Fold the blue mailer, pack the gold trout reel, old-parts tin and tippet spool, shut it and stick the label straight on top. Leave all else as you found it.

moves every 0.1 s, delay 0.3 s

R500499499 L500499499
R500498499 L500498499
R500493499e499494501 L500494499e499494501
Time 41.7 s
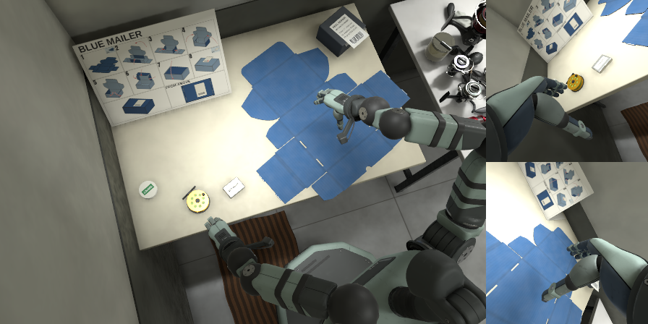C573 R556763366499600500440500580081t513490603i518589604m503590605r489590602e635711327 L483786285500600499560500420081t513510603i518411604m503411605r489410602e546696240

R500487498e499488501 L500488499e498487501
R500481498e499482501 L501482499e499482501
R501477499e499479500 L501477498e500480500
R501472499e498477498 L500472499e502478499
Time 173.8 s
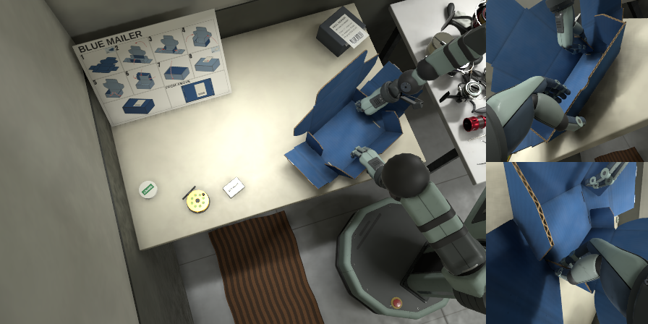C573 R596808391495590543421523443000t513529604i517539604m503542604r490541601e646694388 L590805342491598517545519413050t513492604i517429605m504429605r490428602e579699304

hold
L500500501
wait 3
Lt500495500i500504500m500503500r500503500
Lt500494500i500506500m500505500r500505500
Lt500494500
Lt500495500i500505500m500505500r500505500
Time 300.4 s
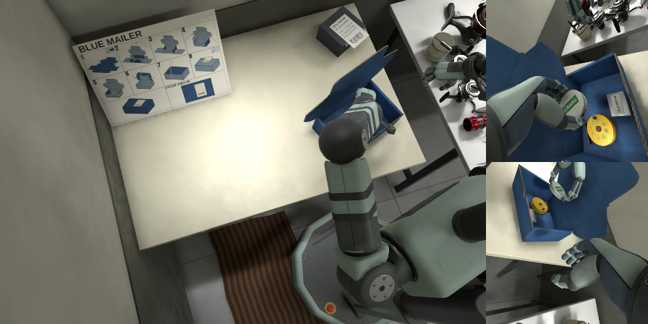C573 R642782397500600500405500532033t512517604i518562605m503562605r489563602e681674359 L588784379500600499465499406049t513491605i518430605m503430605r490435602e544684317

L501505501501501500500t501477496i498513499r501501500e499509503
Le500503501
hold
L500501498
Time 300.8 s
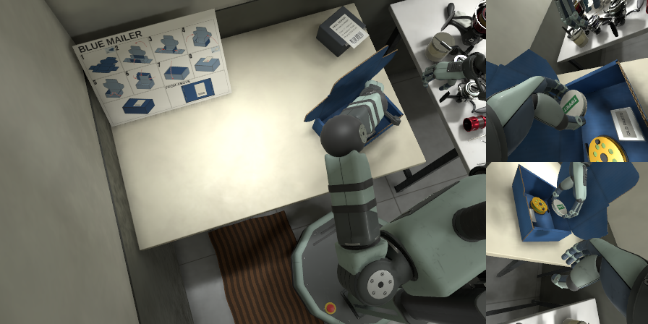C573 R641783397500600500405500532033t512517604i518562605m503562605r489563602e681674359 L594789386501600500459500409049t513491605i518430605m503430605r490435602e547695323

L498512500e495516505
L497524501500499501500e495527508
L498531500e497531508
L500533499e497534507
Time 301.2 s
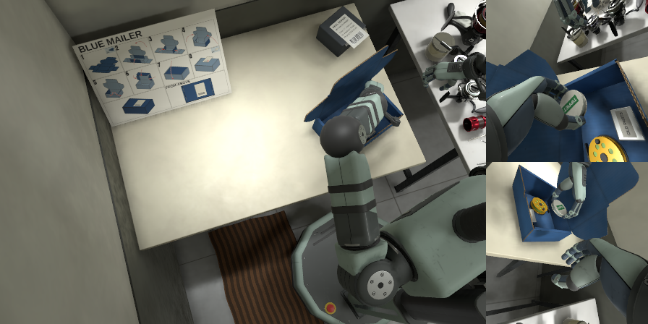C573 R642782396500600500405500531033t512517604i518562605m503562605r489563602e681674359 L594790386500600500459500409048t513491605i517429605m503430605r490434602e547696323

L500533498e497533505
L499531498e498530503
L499519498e498522502
L500506498e500509501
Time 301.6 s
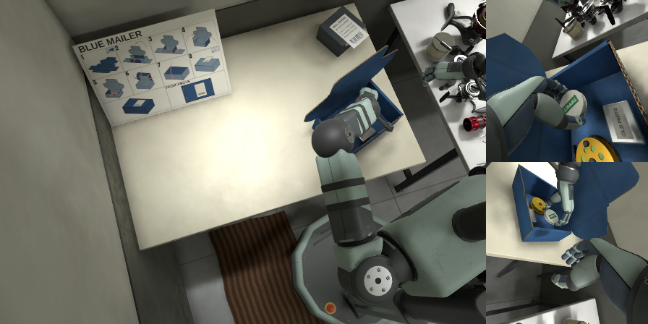C573 R642783397500600500405500532033t512517604i518562605m503562605r489563602e681674359 L594804387500600500460500409048t513491605i517429605m503430605r490434602e545708326

hold
hold
hold
L499499499
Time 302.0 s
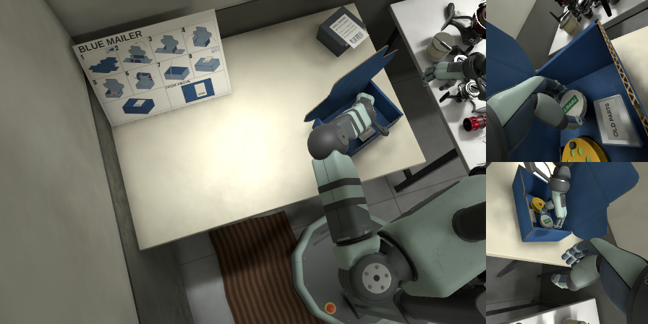C573 R642782397500600500405500531033t512517604i518562605m503562605r489563602e681674360 L594811386499600500460500409048t513491605i517429605m503430605r490434602e544716327

L498499499
L497499500
hold
hold
hold
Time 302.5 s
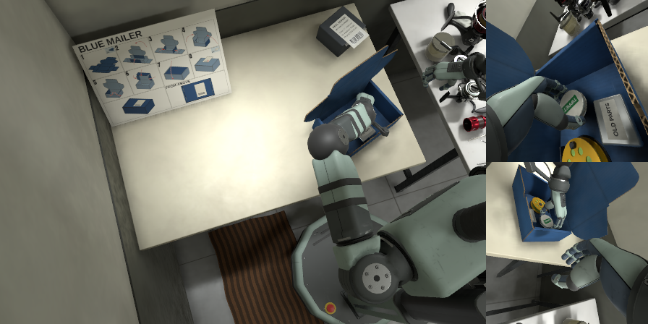C573 R642783397500600500405500532033t512517604i518562605m503562605r489563602e681674360 L593811386499600500460500408048t513491605i517429605m503430605r490434602e544716327

L500500498
L500502498
L500504498
L500504499
L499504499
L499504499
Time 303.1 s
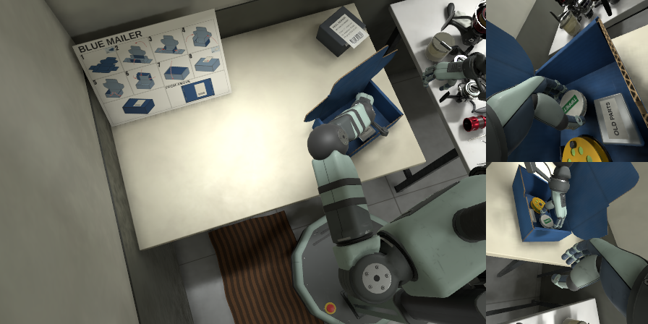C573 R642783397500600500405500532033t512517604i518562605m503562605r489563602e681674360 L593811386500600500460500408048t513491605i517429605m503430605r490434602e544717327

L500504498
L500505498
L500505499
L499504499
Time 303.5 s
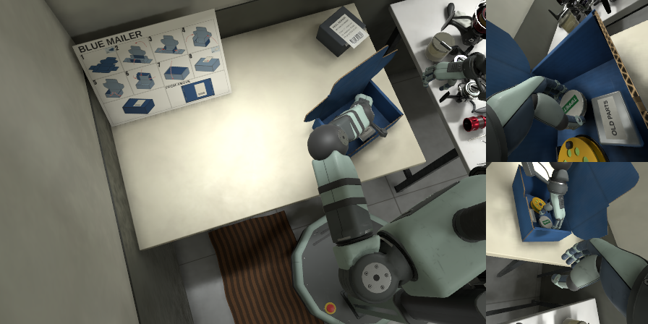C573 R642783397500600500405500532033t512517604i518562605m503562605r489563602e681674360 L593813387500600500460500408048t513491605i517429605m503430605r490434602e544718327

L499499498t500477496i500513498m501507498r500502500
hold
hold
L500499499
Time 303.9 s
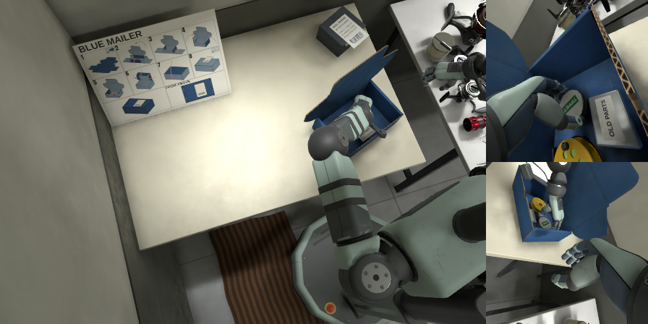C573 R642782396500600500405500531033t512517604i518562605m503562605r489563602e681674360 L593815387500600501460500409048t513491605i517430605m503430605r490434602e544720327

hold
hold
Lt500484498i500509499m500505499
Lt500495500i500503500m500502500r500501500
Lt500501500i500499500m500499500r500499500
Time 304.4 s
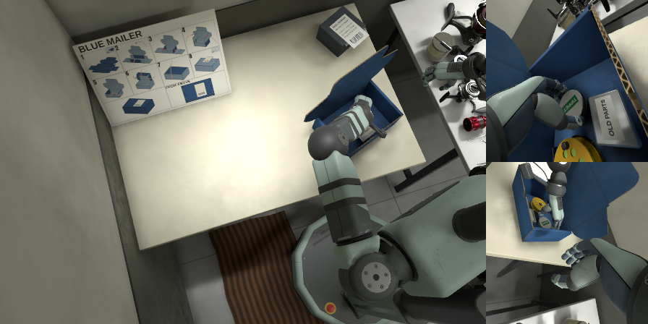C573 R642783397500600500405500532033t512517604i518562605m503562605r489563602e681674360 L593815386500600500460500408048t512491604i517430605m504430605r490434602e544719327

hold
Li500499500m500499500r500498500
Lt500501500m500499500
Lt500503500i500497500m500496500r500496500
